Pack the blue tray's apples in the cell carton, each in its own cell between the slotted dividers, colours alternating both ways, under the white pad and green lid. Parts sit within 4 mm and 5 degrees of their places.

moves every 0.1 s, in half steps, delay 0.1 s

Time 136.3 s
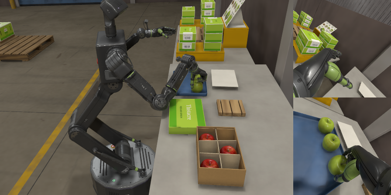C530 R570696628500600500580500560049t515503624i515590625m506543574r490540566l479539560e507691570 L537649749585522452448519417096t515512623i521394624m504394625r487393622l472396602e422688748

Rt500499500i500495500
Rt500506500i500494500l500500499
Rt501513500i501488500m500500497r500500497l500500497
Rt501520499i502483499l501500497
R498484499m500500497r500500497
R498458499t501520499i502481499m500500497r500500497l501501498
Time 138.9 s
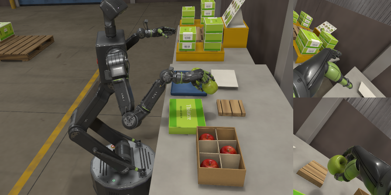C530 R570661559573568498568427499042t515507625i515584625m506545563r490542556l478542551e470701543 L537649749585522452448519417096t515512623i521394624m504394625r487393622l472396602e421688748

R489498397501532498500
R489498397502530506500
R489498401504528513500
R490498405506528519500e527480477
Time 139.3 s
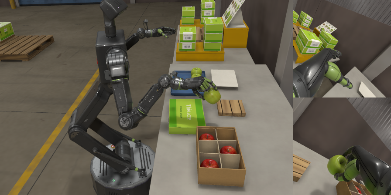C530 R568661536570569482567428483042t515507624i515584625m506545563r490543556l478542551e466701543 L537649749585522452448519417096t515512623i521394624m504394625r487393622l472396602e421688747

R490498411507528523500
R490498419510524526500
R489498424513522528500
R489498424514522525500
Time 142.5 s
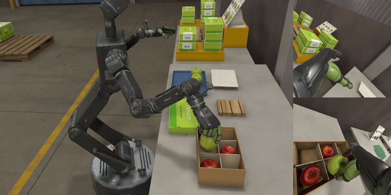C530 R556675470500600500562500421042t515507624i515584625m506545563r490543556l478542551e485668519 L537649749585522452448519417096t515512623i521394624m504394625r487393622l472396602e421688747

R499522502
R499508502
R498500501
hold
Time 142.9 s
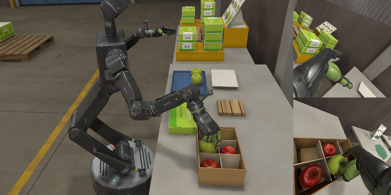C530 R556681470500600500562500421042t515507624i515584625m506545563r490543556l478542551e484671520 L537649749585522452448519417096t515512623i521394624m504394625r487393622l472396602e421688747

hold
hold
R498504501
R498514501499500498500
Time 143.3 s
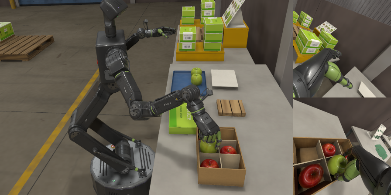C530 R556681470500600500562500421042t515507624i515584625m506545563r490543556l478542551e484671520 L537649749585522452448519417096t515512623i521394624m504394625r487393622l472396602e421688747

R498526501
R498532501
R499534502
R499532502
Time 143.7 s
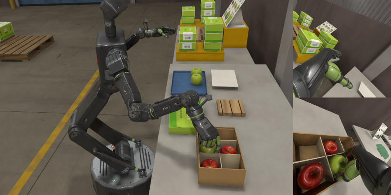C530 R556688469501600500562500421042t515507624i515584625m506545563r490543556l478542551e482675522 L537649749585522452448519417096t515512623i521394624m504394625r487393622l472396602e421688747

R499524502500502500500
R499516502
R498506501
hold
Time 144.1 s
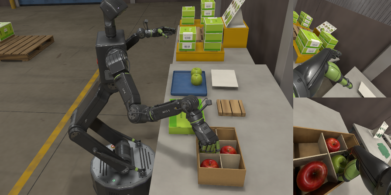C530 R556693470501600500561499421042t516507624i515584625m506545563r490543556l478542551e481678523 L537649749585522452448519417096t515512623i521394624m504394625r487393622l472396602e421688747

hold
hold
Rt500510500i500491500
Rt500501500i500500501
R499496502t500498500i500501500
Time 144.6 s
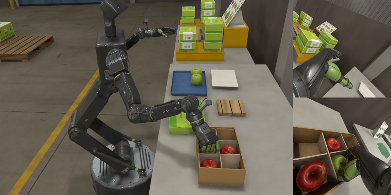C530 R556693470501600500561500421043t516507624i515585625m506545563r490543556l478542551e481678523 L537649749585522452448519417096t515512623i521394624m504394625r487393622l472396602e421688747

R499486502
R501472502t498502500i500501500m500499511r501497510l501497508
R500456500t498508500i500495500m500499510r501497509
R498444501t499501500i500501500m500500506r500499505l500499505
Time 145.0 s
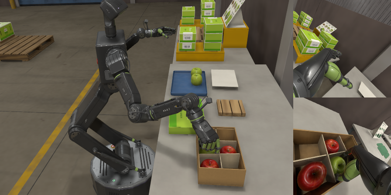C530 R556689470500600500561500421043t516507625i515587626m506543568r490541561l479539555e482677523 L537649749585522452448519417096t515512623i521394624m504394625r487393622l472396602e421688747

R501438502500498500500i500501500m500500503r500500502l500500502
R501428502m500500502r500500502l500500502
R501416502r500500502
R501430502
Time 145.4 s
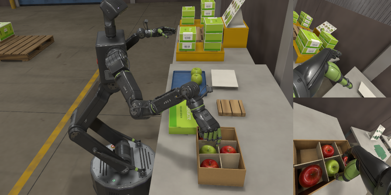C530 R556675470500600500561500421043t515507625i515587626m506543574r490540566l478539559e485670520 L537649749585522452448519417096t515512623i521394624m504394625r487393622l472396602e421688747

R498466501
hold
R500498500
hold
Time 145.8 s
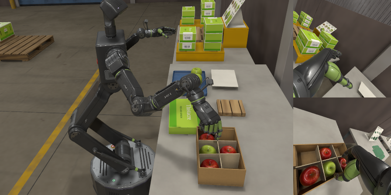C530 R556668470500600500561500421043t515507625i515587626m506543574r490540566l478539560e487665518 L537649749585522452448519417096t515512623i521394624m504394625r487393622l472396602e421688747

B499498505
B497491518
B495483535
B493476550
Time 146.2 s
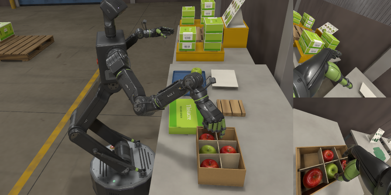C530 R562668473500600500564499423043t515507625i515587626m506543574r490540566l478539560e489664518 L532649751587521455451518415096t515512623i521394624m504394625r487393622l472396602e418688745

B492471558
B491470559
B492474553
B494480541
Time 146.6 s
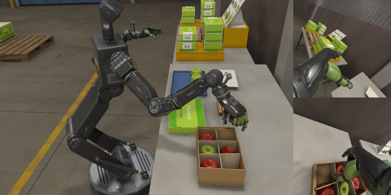C530 R586669482500600500577500436043t515507625i515587626m506543574r490540566l478539560e507665516 L509648751593522471467519408096t515512623i521394624m504394625r487393622l472396602e399688729

B497489524
hold
hold
hold
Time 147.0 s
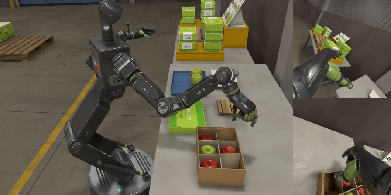C530 R595668488500600500580500441043t515507625i515587626m506543574r490540566l478539560e515665516 L502649752595522477473519406096t515512623i521394624m504394625r487393622l472396602e390688719

hold
hold
R499498498
hold
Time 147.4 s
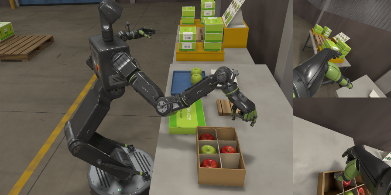C530 R595668488500600500580500441043t515507625i515587626m506543574r490540566l478539560e515665516 L502648752595522477473519406096t515512623i521394624m504394625r487393622l472396602e391688720

hold
R492498548500492500500t500497500i500503500
R487500594500484500500
R486500611500480500500
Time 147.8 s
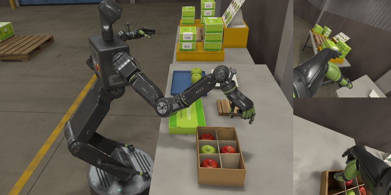C530 R594668495501600500583500444045t515506625i515588626m506543574r490540566l478539560e515666517 L502648752595522477473519406096t515512623i521394624m504394625r487393622l472396602e391688720

R484500612500480500500
R484502612501480502500
R483500610501480502500
R486500611501480502500
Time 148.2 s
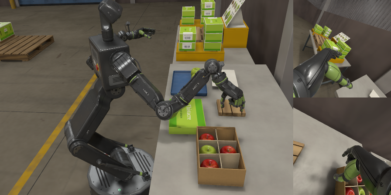C530 R591669519501600500590499457047t515504625i515590626m506543574r490540566l478539560e515674523 L502649752595522477473519406096t515512623i521394624m504394625r487393622l472396602e391688720

R486500611501480502500
R486500611502480499500
R486500611502480499500e510500514
R485498609500480500500e510480491
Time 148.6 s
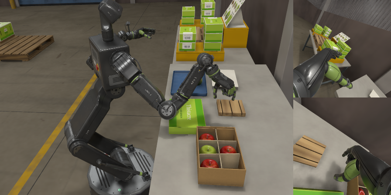C530 R588669544501600500596499471047t515504625i515590626m506543574r490540566l478539560e518678530 L502649752595522477473519406096t515512623i521394624m504394625r487393622l472396602e391688720

R484498607500480500500e514472490
R485500609502480501500e520470496
R485500609502480501500e524466503
R485500609502480499500e529466512
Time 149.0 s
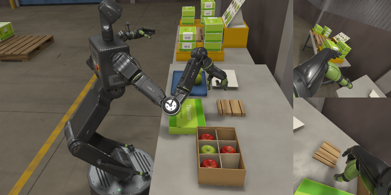C530 R584670568500600499599500486047t515504625i515590626m506543574r490540566l478539560e521673529 L502649752595522477473519406096t515512623i521394624m504394625r487393622l472396602e391688720

R485498609502482499500e534466521
R485500609502480499500e536468529
R485500609502480499500e536468537
R485500609502480501500e535484554
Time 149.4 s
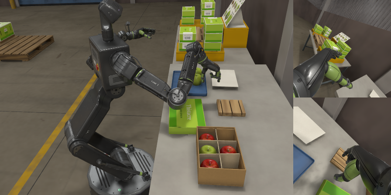C530 R581671592501600499600499501047t515504625i515590626m506543574r490540566l478539560e528665534 L502649752595522477473519406096t515512623i521394624m504394625r487393622l472396602e391688720

R486500607502480501500e532498572
R484502607502482499500e528504577
R484500607502482499500
R484500607500480500500
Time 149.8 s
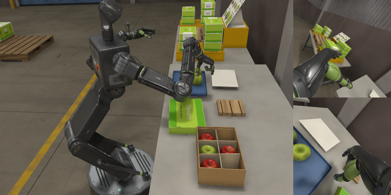C530 R578671617500600500599500515047t515504625i515590626m506543574r490540566l478539560e536664548 L502649752595522477473519406096t515512623i521394624m504394625r487393622l472396602e391688719

R484500607500480500500
R484500605502480499500
R483502603502480499500
R485518588502484499500
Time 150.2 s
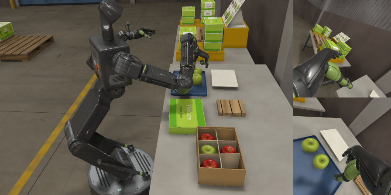C530 R575672641500600500595500530047t515504625i515590626m506543574r490540566l478539560e539663567 L502649752595522477473519406096t515512623i521394624m504394625r487393622l472396602e391688720

R489534566502488499500
R493544533
R498544507
R499532498
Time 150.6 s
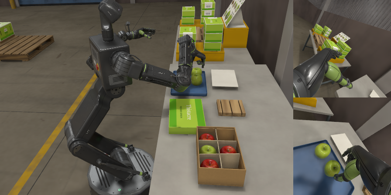C530 R573680654500600500593501537047t515504625i515590626m506543574r490540566l478539560e538665577 L502649752595522477473519406096t515512623i521394624m504394625r487393622l472396602e391688720

R499520496
R499510496
R499504498
hold
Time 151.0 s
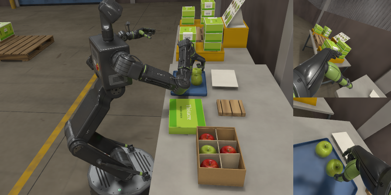C530 R573684654500600500593500537047t515504625i515590626m506543574r490540566l478539560e537668576 L502649752595522477473519406096t515512623i521394624m504394625r487393622l472396602e391688720

hold
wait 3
R498498494
R500498492
hold
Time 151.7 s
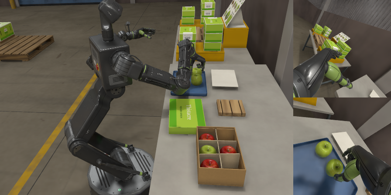C530 R573684653500600500593500537047t515504625i515590626m506543574r490540566l478539560e537668576 L502649752595522477473519406096t515512623i521394624m504394625r487393622l472396602e391688720

hold
R498520499t500496500i500503500
R497542497499498498500t500492500i500508500
R499552496e491520484
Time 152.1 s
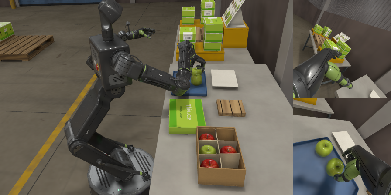C530 R573688653500600500593500537050t515502625i515591626m506543574r490540566l478539560e536669575 L502649752595522477473519406096t515512623i521394624m504394625r487393622l472396602e391688720

R501546496
R499526496
hold
R499498498
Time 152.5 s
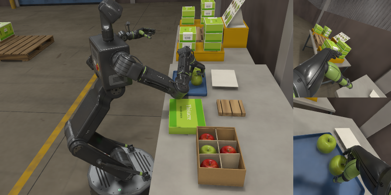C530 R573696653500600500592500538059t515496625i515598626m506543574r490540566l478539560e535673573 L502649752595522477473519406096t515512623i521394624m504394625r487393622l472396602e391688720

hold
Rt500504500i500496500
hold
Rt500504500i500496500
Rt500504500i500496500
Rt499504500i500496500
Rt500504500i500496500
Rt500504500i500496500
Rt500504500i500496500
Rt500504500i500496500
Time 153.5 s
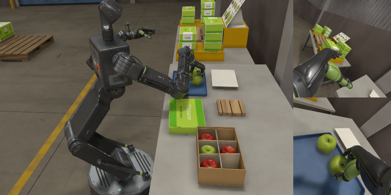C530 R573696653500600500592500538045t515505625i515587626m506543574r490540566l478539560e534673572 L502649752595522477473519406096t515512623i521394624m504394625r487393622l472396602e391688720

Rt500499500i500496500
Rt500503500i500497500
Rt501510500i501491500m500500498r500500498l501501498
Rt500518499i501485499m500500497r500500497
Rt500518499i501484499m500500497l501500497
R499494498t501519499i501483499m500500497r500500497l500500497
R499470498i501482498m500500497r500500497
R499440498m500500497r500500497l500500498
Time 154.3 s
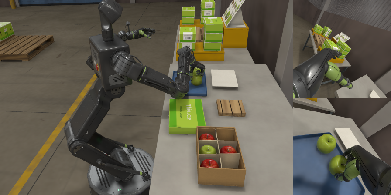C530 R573696653500600500592500538042t515508625i515585626m506544571r490540563l479539557e535673573 L502649752595522477473519406096t515512623i521394624m504394625r487393622l472396602e391688720

R497412497m500500497r500500497l501501498
R497396490500502500500
R500402465500506500500m500500497r500501497l500501498
R501422433500510500500
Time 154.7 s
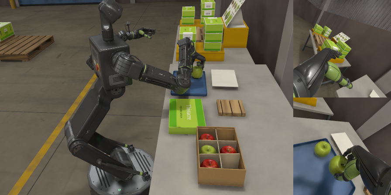C530 R573679652501600500593500537042t515507625i515584625m506544567r490540559l479540554e538666576 L502649752595522477473519406096t515512623i521394624m504394625r487393622l472396602e391688720

R501454408500516500500t500519498m500500497l500500498e509480439
R501480393500518500500e504476409
R499492387500520500500m500501498r499501499l500501499e498464392
R500494389500520500500e490456386
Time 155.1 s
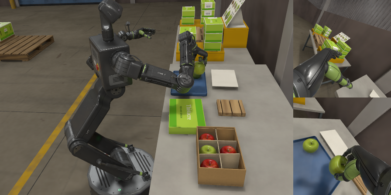C530 R573668634501600500596499527041t515508625i515584625m506544564r490541557l479541552e540660562 L502649752595522477472519406096t515512623i521394624m504394625r487393622l472396602e391688720

R500496389501520502500e479470398
R500496389499520502500r500502499e470486409
R500496389498520501500e463492413
R500496389500520500500e457486413
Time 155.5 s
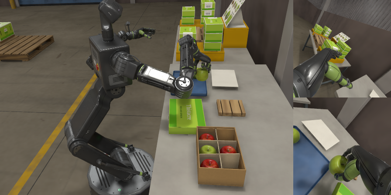C530 R573667609500600500599500512042t515508624i515584625m506545563r490542556l478542551e536654539 L502649752595522477472519406096t515512623i521394624m504394625r487393622l472396602e391688719

R500496389500520500500
R500494389500518500500
R500494389498518501500
R500494389498520501500
